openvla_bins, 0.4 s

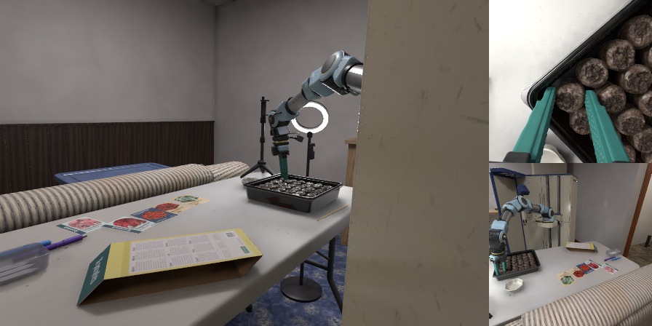R 166 60 1222, 12 98 19, 11 17 -98, 36. Camera 313, 2 -98 -17

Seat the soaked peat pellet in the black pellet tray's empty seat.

128 129 128 128 128 128 125
